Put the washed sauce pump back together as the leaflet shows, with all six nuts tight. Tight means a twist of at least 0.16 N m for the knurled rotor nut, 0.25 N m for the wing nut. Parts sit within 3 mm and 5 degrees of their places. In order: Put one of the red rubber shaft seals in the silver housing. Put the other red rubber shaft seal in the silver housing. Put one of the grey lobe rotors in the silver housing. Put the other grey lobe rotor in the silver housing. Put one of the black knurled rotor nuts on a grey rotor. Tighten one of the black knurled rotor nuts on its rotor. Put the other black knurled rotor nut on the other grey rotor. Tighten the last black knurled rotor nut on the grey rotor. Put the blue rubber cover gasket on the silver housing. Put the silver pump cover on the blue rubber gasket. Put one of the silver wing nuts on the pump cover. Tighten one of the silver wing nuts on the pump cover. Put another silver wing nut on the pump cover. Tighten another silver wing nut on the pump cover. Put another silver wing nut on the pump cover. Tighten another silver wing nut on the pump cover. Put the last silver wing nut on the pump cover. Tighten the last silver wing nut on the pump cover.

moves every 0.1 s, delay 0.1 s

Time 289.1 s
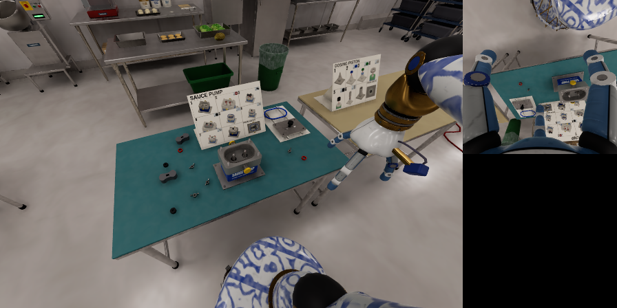C550 R574588317500600500406500534142t500418647i571541647m429541647e555530238 E520550

hold
R500497500
R500491500e500491500
R500483500e500482500
R500477500e500478500
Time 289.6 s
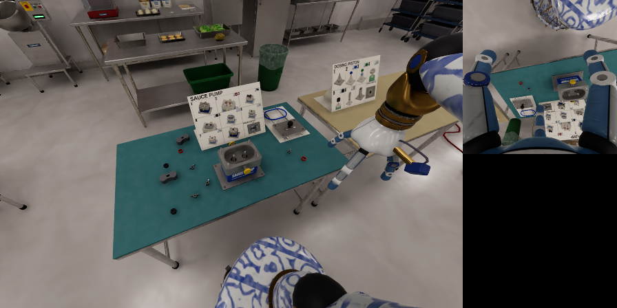C550 R574587317500600500406500534142t500418647i571541647m429541647e555530238 E520550

R500474500e500479501
R500476500e500480500
R500480500e500480500
R500481500e500480500
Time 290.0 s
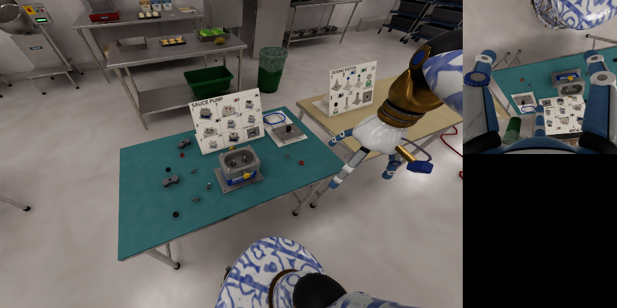C550 R574586317500600500406500534142t500418647i571541647m429541647e555530238 E520550

R500485500e500480500
R500492500e500486500
hold
hold
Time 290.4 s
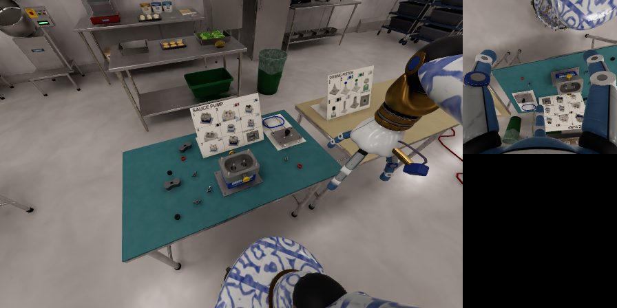C550 R574588317500600500406500534142t500418647i571541647m429541647e555530238 E520550

hold
hold
hold
B502502505
B506506514
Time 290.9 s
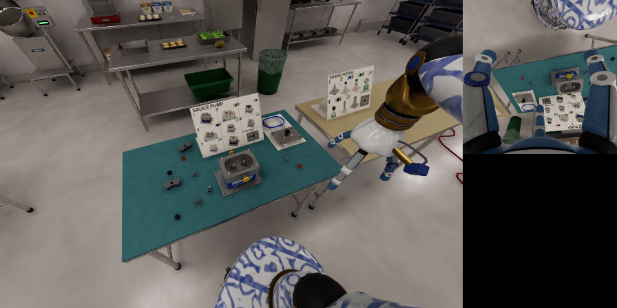C550 R574588317499600500406499534142t500418647i571541647m429541647e555530238 E520550

B510511525
B514516536
B518521547
B522525556
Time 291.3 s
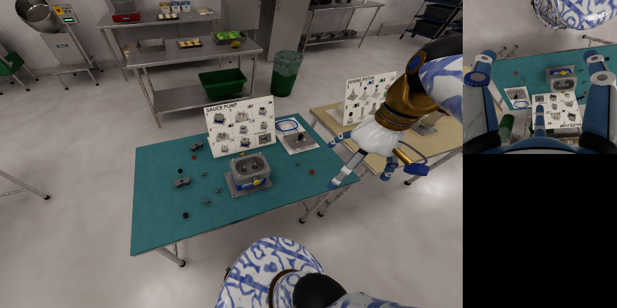C550 R574588317499600500406499534142t500418647i571541647m429541647e555530238 E520550

B525528563
B527531569
B528533573
B528534575
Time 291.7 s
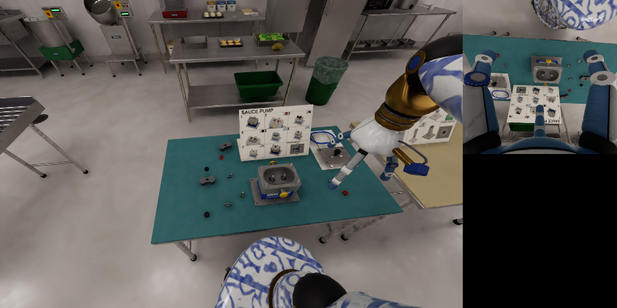C550 R574588317500600500406500534142t500418647i571541647m429541647e555530238 E520550

B529534576
B529533574
B527532570
B525529565
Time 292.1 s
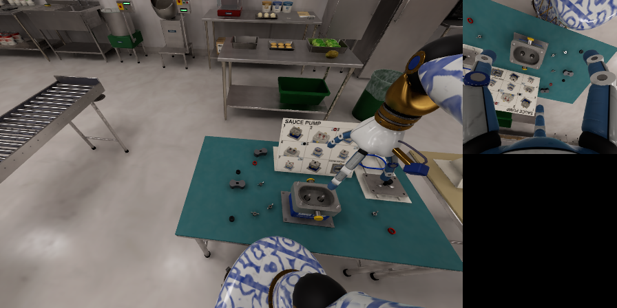C550 R574588317500600500406500534142t500418647i571541647m429541647e555530237 E520550

B523526558
B520522550
B516518540
B511513529
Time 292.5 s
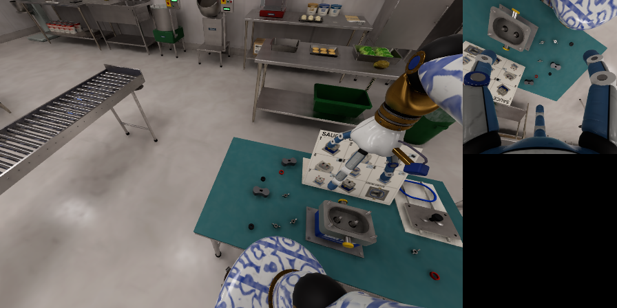C550 R574588317500600500406500534142t500418647i571541647m429541647e556530238 E520550

B507508518
hold
hold
hold
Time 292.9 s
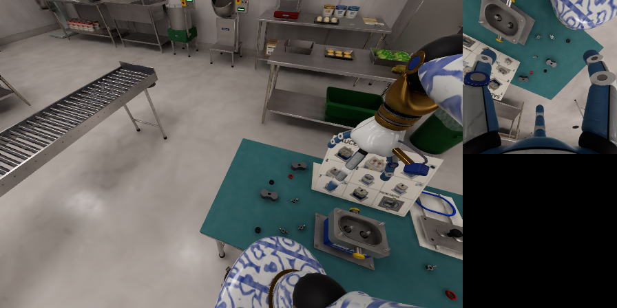C550 R574588317500600500406500534142t500418647i571541647m429541647e555530238 E520550

hold
hold
hold
hold
E490501
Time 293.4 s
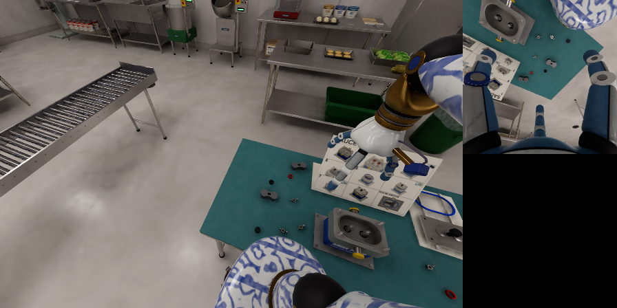C550 R574588317500600500406500534142t500418647i571541647m429541647e555530238 E520550

E465504
E433507
E403511
E387512
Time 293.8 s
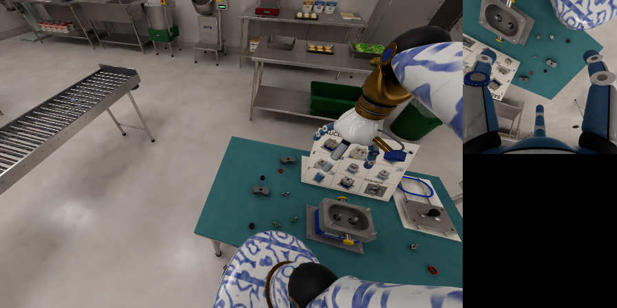C551 R558587329500600500401500516142t500418647i571541647m429541647e554530248 E510551

E389512
E409510
E442507
hold
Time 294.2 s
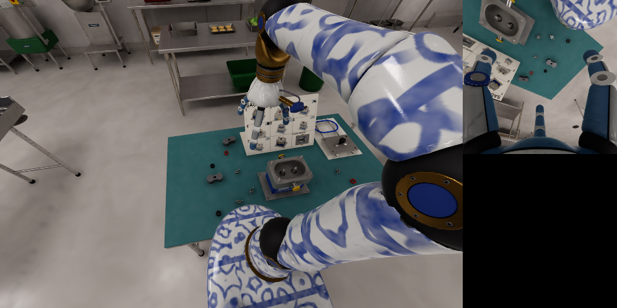C554 R510587346500600500404500471142t500418647i571541647m429541647e542529272 E484554

hold
hold
hold
hold
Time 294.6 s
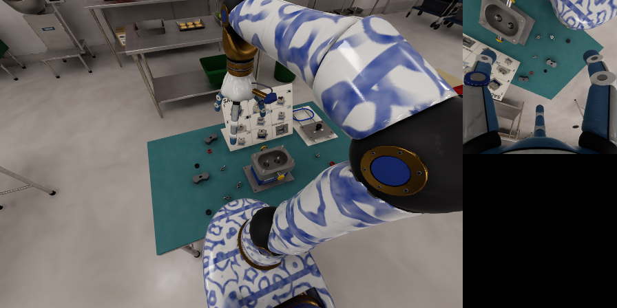C554 R503587347500600500406500465142t500418647i571541647m429541647e539529274 E480554

hold
R496505506500499500500t500502500i498499500m502499500
R490513513500497500500t500508500i493496500m507496500
R484531521500496500500t500512500i490494500m510494500
R481548526500495500500t500511500i491495500m509495500
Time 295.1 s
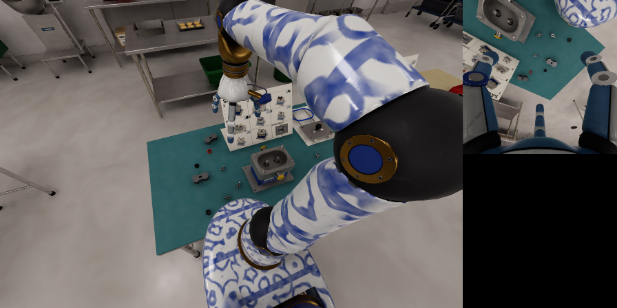C554 R499594352500600499408499462131t500426647i564537647m436537647e532528279 E480554

R480556528501494500500t500508500i491495500m509495500
R479557529501494500500t500506500i491495500m509495500
R479556529501495500500t500505500i491495500m509495500
R479557529501495501500t500505500i491495500m509495500
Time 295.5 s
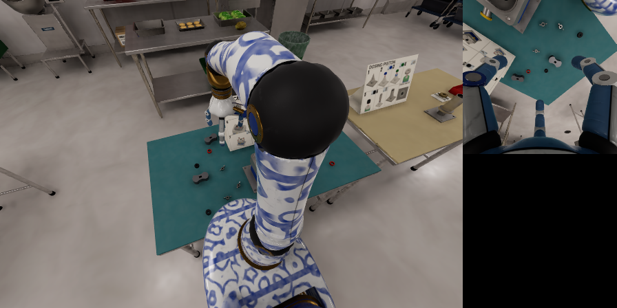C554 R489619365501600498411500454108t500436647i553530647m447530647e510530291 E480554

R480557528502494501500t500507500i491495500m509495500
R480556528502494501500t500508500i491494500m509494500
R479556529502495501500t500508500i490494500m510494500e463529537
R479557529501495501500t500508500i490494500m510494500
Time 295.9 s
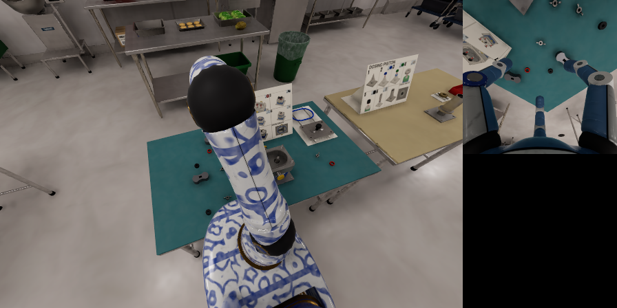C554 R480644378500600499416500446085t500445647i542524647m458524647e491542308 E480554

R479558528501494501500t500508500i490494500m510494500
R479557528502494501500t500508500i489494500m511494500
R479556529502495501500t500510500i489494500m511494500
R479555528501495501500t500512499i490494499m510494499e482545532
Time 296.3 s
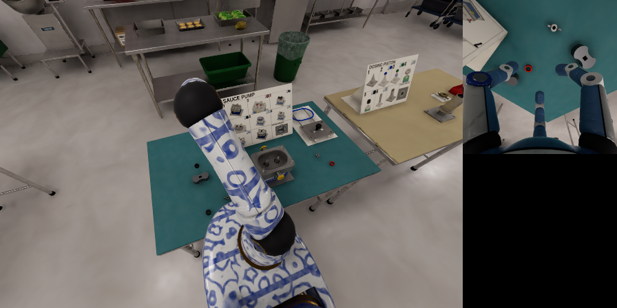C554 R471670390501600499421500439058t500456647i529517647m471517647e481559326 E480554

R483546523501496501500t500513499i495497499m505497499
R488533516502497501500t500513500i496498500m504498500
R494516508t500501500i498499500m502499500
R498504503t500504499i491495497m509495497
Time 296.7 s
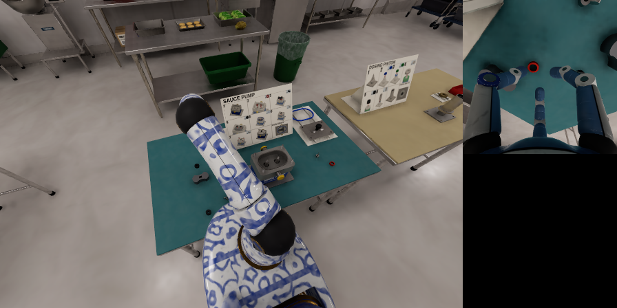C554 R465685397500600499424500436040t500470647i523513647m477513647e477573334 E480554

Rt500504500i499500500m501500500
R500500500t500505499i496498499m504498499
R500501500500500500500t500500501i504502501m496502501
R500504501t500501501
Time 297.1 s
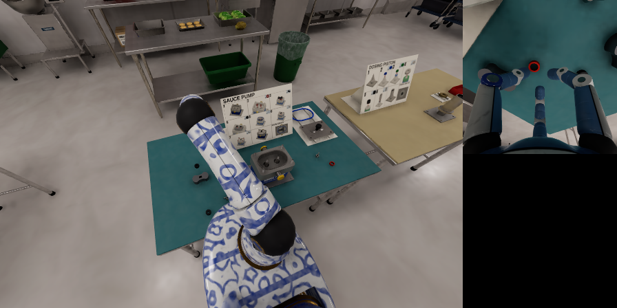C554 R465685398500600500424500436032t500473646i519511646m480511646e477573334 E480554

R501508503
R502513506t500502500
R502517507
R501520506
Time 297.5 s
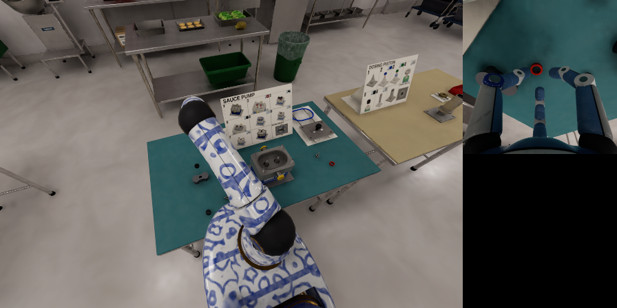C554 R466691400500600500424500436036t500474647i523513646m477513646e477578337 E480554

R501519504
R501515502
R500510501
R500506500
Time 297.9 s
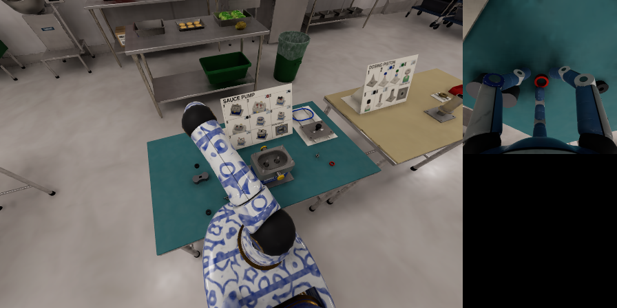C554 R466698401500600500424500436036t500474647i523513646m477513646e477583340 E480554

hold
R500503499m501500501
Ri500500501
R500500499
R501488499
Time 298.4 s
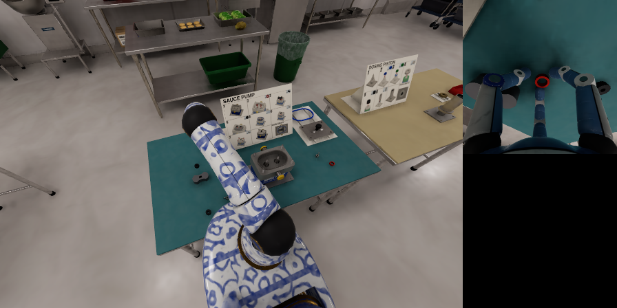C554 R466697401500600500423500436036t500474647i523513647m477513647e477583340 E480554

R501476499500498500500
R500478500500490500500e501487493
R500489500500483499500
R499497500500488499500
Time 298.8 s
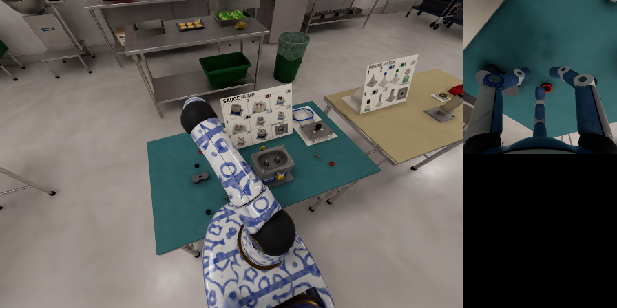C554 R466689401500600501433500425036t500474647i523513647m478513647e478577337 E480554

R500499500500496500500
hold
hold
R499494500500504500500
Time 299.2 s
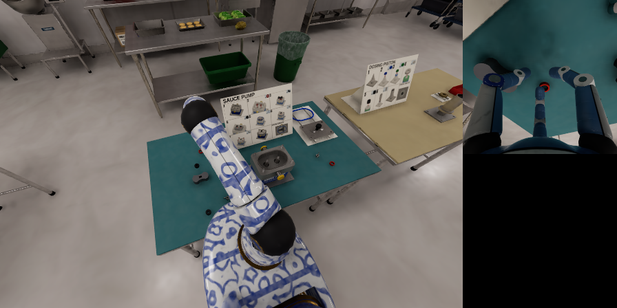C554 R466689401500600501436500423036t500474647i523513647m478513647e478577337 E480554

R496489500500509500500
R490492499500521500500
R484499499500532500500
R480503500500538500500
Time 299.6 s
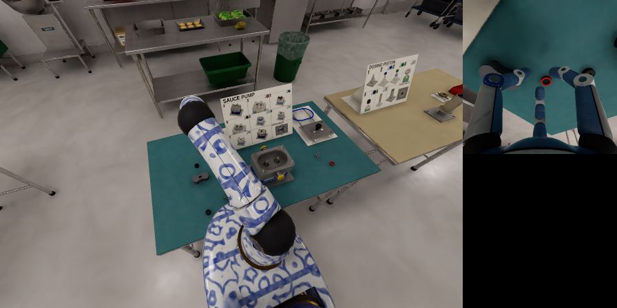C554 R462687401500600500416500446036t500474647i523513647m478513647e475577335 E480554

R480505500500539500500
R482506499500534501500e485515494
R485506499500527501500
R492503500500516500500
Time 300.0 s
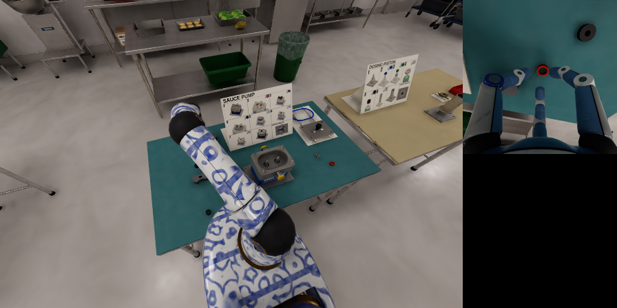C554 R454689400500600500400500495036t500474647i523513647m478513647e469584333 E480554

hold
hold
R501505500
R501510500
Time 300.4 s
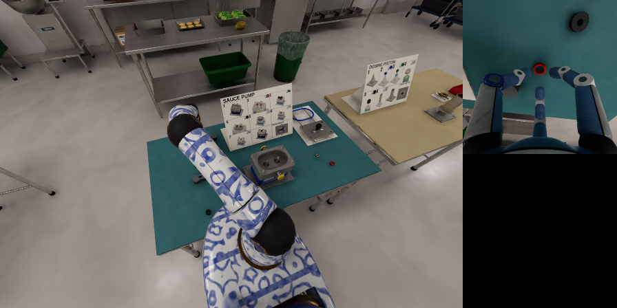C554 R453690401500600500400500500036t500474647i523513647m478513647e468585333 E480554

R501515500
R501517500
R501515500501500501500
R500510500
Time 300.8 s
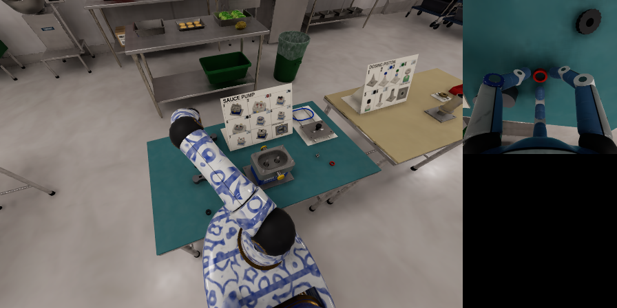C554 R454697400500600500400500500036t500474647i523513647m478513647e468589334 E480554

R500505500
Rm499500500
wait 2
R500503499t500505500i496498500m504497500
R500502499
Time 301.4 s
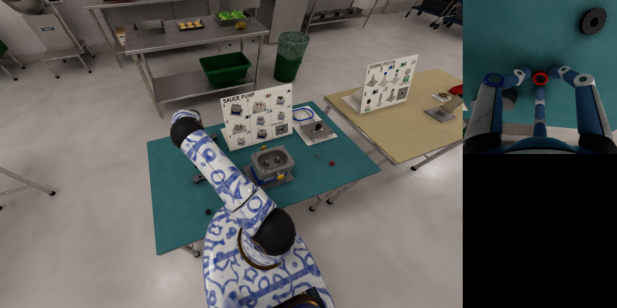C554 R454697401499600500400499500035t500474647i523513646m478513647e468589335 E480554

R500501500t500505500i496498500m505497500
Rt500505500i496498500m505498500
Rt500505500i496498500m505498500
Rt500505500i496498500m504497500
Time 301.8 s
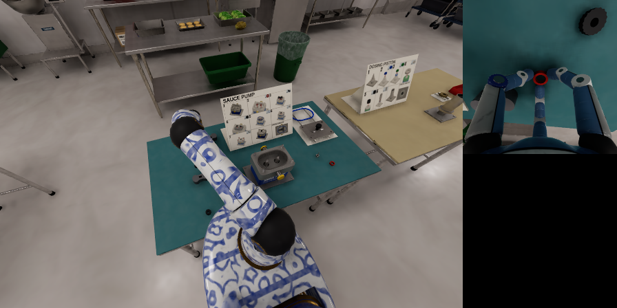C554 R454697401499600500400499500024t500481647i518511647m483510647e468588335 E480554

Rt500502499i498498499m503498499
Rt500503498i496498498m504497497
hold
Rm504498498
hold
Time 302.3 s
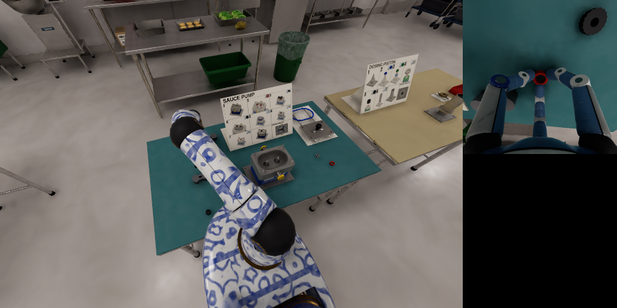C554 R454697401499600500400499500022t500482646i517510646m484509646e468588335 E480554

hold
R500494499
R503487498
R517479494500498500500
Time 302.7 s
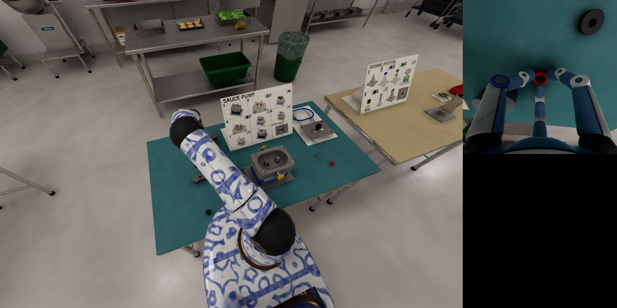C554 R455694400499600500400499500022t500482646i517510646m484509646e469586334 E480554

R533474489500496500500e509466491
R544471484499495500500
R550469482499495499500
R553469481499494499500
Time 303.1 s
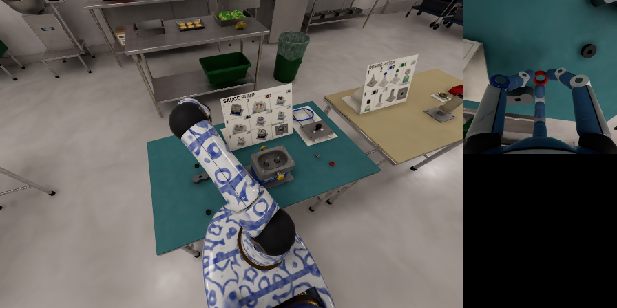C554 R472682394499600501400499493022t500482646i517510646m484509646e475569330 E480554

R554469481499494499500
R553469481499495499500
R553469481499495499500e527469485
R554469481499494499500e527472484
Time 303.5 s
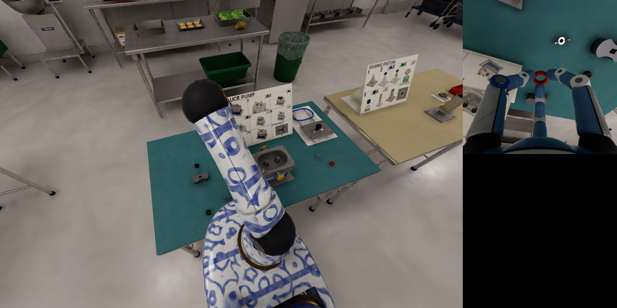C554 R496669386499600501401499485022t500482646i517510646m484509646e488553324 E480554

R554469481499494499500e529473484
R554469481499495499500e529475483
R554471481499495499500e529479483
R556480480499494500500e528485488
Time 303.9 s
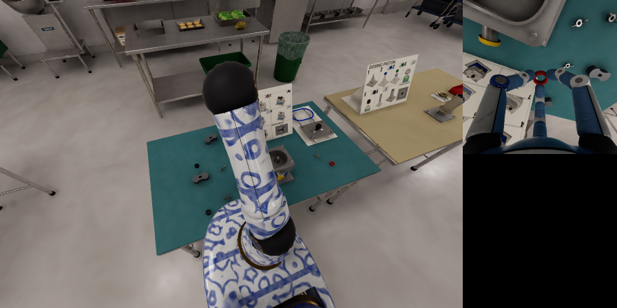C554 R519655377499600501403500476022t500482646i517510646m484509646e502541316 E480554

R559491479499494500500
R560501479499495499500
R557507480499495499500
R544510484499496499500
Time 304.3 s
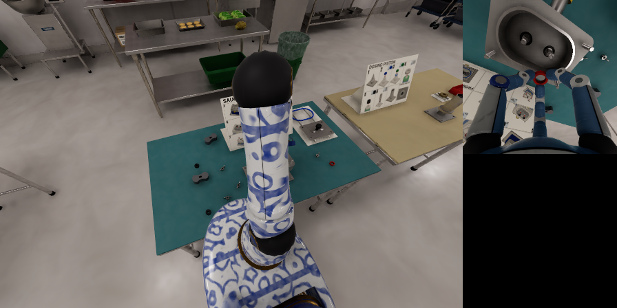C554 R545655368499600501405499468022t500482646i517510646m484509646e514538316 E480554

R530510489500497499500
R515506495
hold
R500500500
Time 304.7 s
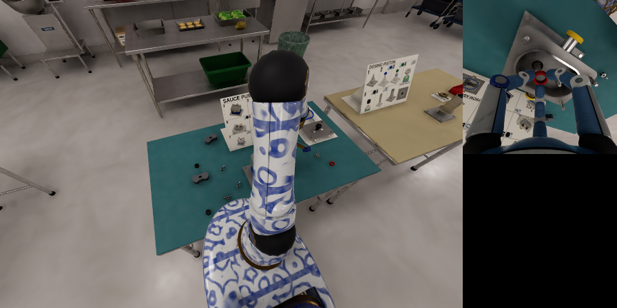C554 R553657365499600501406500465022t500482646i517510646m484509646e518539318 E480554

hold
hold
R501500503499500499500
R501500506
R501502505
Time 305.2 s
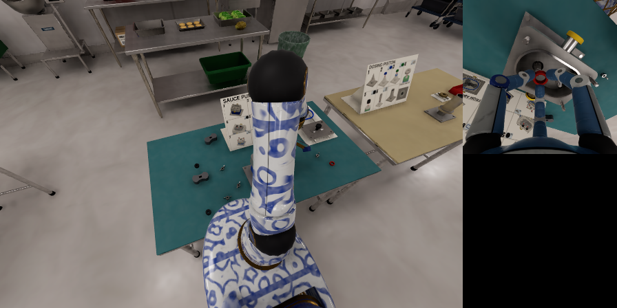C554 R554657366500600500406500465022t500482646i517510646m484509646e518540319 E480554

R501505502
R500509500i497497498
R500511500
R501512500
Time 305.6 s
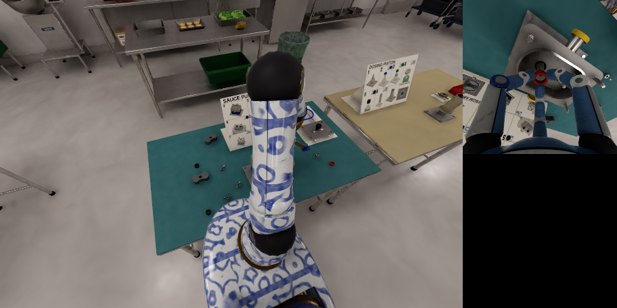C554 R554661367500600500406500465022t500482646i517510646m484509646e518541322 E480554

R500513499e499506510
R500513499e499506509
R500513500e501506508
R500510500
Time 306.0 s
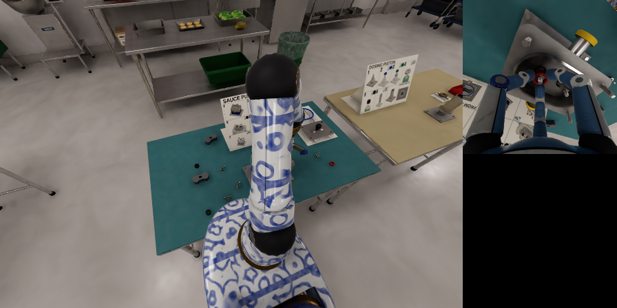C554 R554667367501600499406500465022t500482646i518510646m484509646e518544326 E480554

R500508500
hold
hold
R500500500
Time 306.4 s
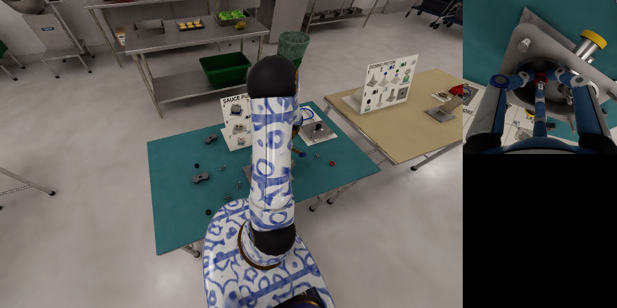C554 R554669367501600500406500465022t500482646i517510646m484509646e518545327 E480554

hold
Rt500502499i497499499m503499499
Rt500501500i499500500m501500500
Rt500499500i501500500m499500500
Rt500499500i501500500m499501500
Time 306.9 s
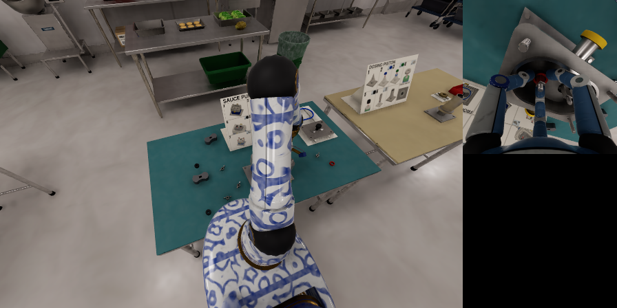C554 R554669367500600500406500465023t500481647i518510646m484510647e519545327 E480554

Rt500498500i502501500m498501500
Rt500498500i503501500m497501500
Rt500497500
Ri504502500m496502500
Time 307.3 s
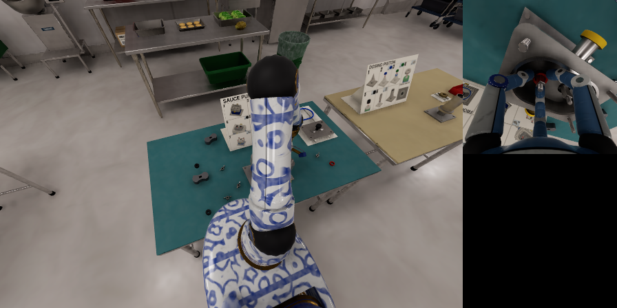C554 R554669367501600500406500465023t500480646i518510646m484510646e519545327 E480554

hold
Ri505502501m495502501
R500499500t500497500m495503501
R500494500i506503501m494503501
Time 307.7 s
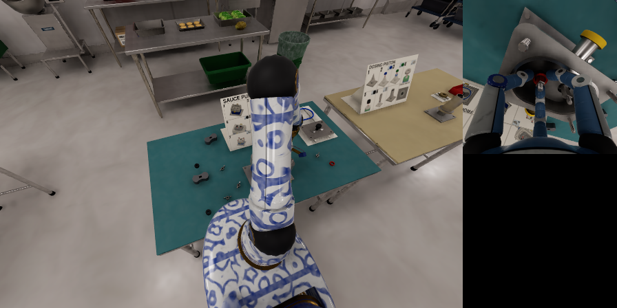C554 R554669367501600500406500465025t500479646i518511645m484510646e518545327 E480554

R500489500i506503501
R500482500i505502501m495501501
R501477500500501500500i502500501m499500501
R503477500500503500500i498498500m501499500
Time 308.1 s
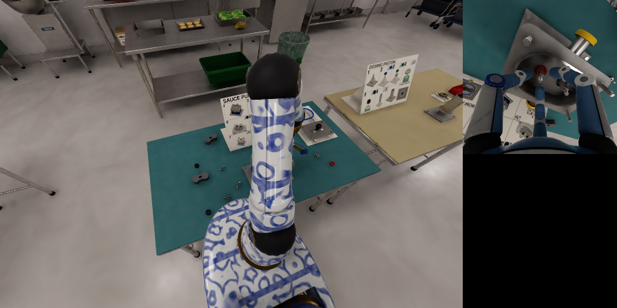C554 R554661367501600500406501466034t500477646i524513646m478513647e518542322 E480554

R508478502500508500500t500500501i496498500m502499500
R527480505500523500500e501502504
R546485507500537500500e506511518
R555499509500544500500e513521531
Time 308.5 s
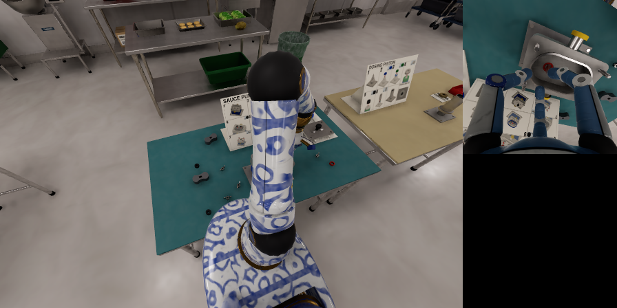C554 R566653369500600500400500499030t500477647i520511646m480512647e519542323 E480554

R559512510500547500500e520530539
R559523509500548500500e525537541
R558530508500548499500e529542539
R557533509501548499500e533545534
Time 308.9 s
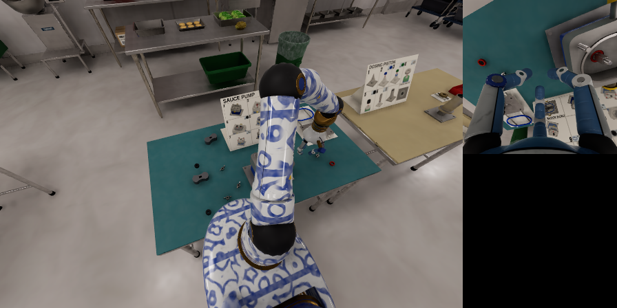C554 R592662373500600499425501566030t500477647i520511646m480512647e530558341 E480554

R557533509501549499500e537548528
R557533508501549499500e540550522
R557534508501548498500e542552515
R557534509502548498500e545553507
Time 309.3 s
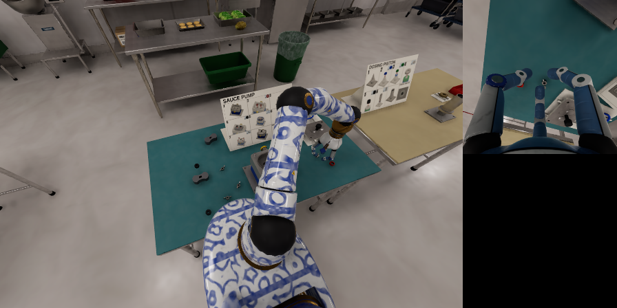C554 R617676377500600498490502600030t500477647i520511646m480512647e548581351 E480554

R555532509502547498500
R545526507502538498500
R533519505502527499500
R517510503502515499500
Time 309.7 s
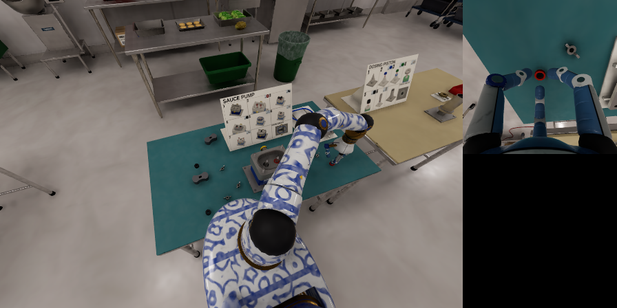C554 R637688380499600499547502588030t500477647i520511646m480512647e567601348 E480554

hold
R500500501
hold
R501501500t500498500i502501500m498501500
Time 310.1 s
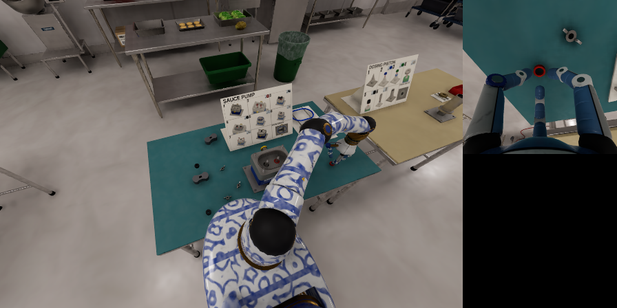C554 R638689381500600500551500586030t500477647i520511646m480512647e567602348 E480554

R501504500t500497500i503502500
R502508499m498501500
R502514499
R502518499
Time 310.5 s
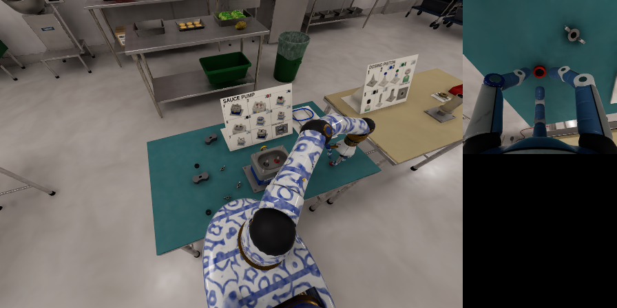C554 R639693380500600500551500586036t500474647i523513646m478513647e569605347 E480554

R501515500
R500510500
R500505500
hold
